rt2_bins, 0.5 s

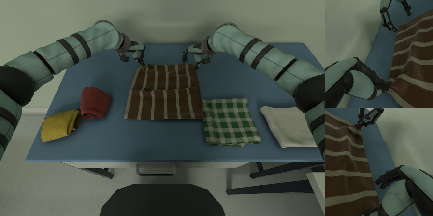R 671 -125 837, 2 2 -100, 74 67 3, 56, tips 12 5 104, 18 74 107, 3 73 106. L 678 94 846, 5 -5 -100, -71 71 -7, 0, tips 11 -37 104, 17 -36 103, 3 -40 106. Base. Head 0 48. Camera 168 0 1297, 52 0 -86, 0 -100 0

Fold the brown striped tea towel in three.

0 131 129 125 125 131 131 85 128 128 128 127 126 127 128 127 128 128 128 128 128 128 128 255 128 128 128 128 128 128 128 128 128 128 128 128 128 128
